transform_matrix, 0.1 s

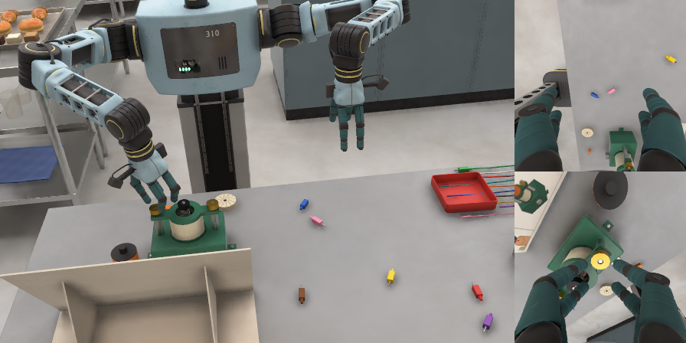R 509 -110 165, -11 12 -99, -73 -68 0, 33, tips 19 -24 131, 19 25 131, -19 24 131, -19 -25 131. L 409 331 236, 0 0 -100, 100 0 0, 112, tips 19 66 131, 19 -66 131, -19 -66 131, -19 66 131. Base. Camera 1477 75 885, -82 3 -57, 8 99 -6
right matrix: 0.673 -0.732 -0.111 0.509 -0.721 -0.682 0.123 -0.110 -0.165 -0.003 -0.986 0.165; gripper: 0.033; thumb: 0.019 -0.024 0.131; index: 0.019 0.025 0.131; middle: -0.019 0.024 0.131; ring: -0.019 -0.025 0.131
left matrix: 0.001 1.000 -0.001 0.409 1.000 -0.001 -0.003 0.331 -0.003 -0.001 -1.000 0.236; gripper: 0.112; thumb: 0.019 0.066 0.131; index: 0.019 -0.066 0.131; middle: -0.019 -0.066 0.131; ring: -0.019 0.066 0.131
base: 0.000 0.000 0.000

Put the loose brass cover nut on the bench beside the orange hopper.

right matrix: 0.107 -0.994 -0.020 0.518 -0.979 -0.108 0.172 -0.106 -0.173 0.001 -0.985 0.165; thumb: 0.019 -0.025 0.131
left matrix: 0.001 1.000 0.000 0.409 1.000 -0.001 -0.004 0.330 -0.004 0.000 -1.000 0.236
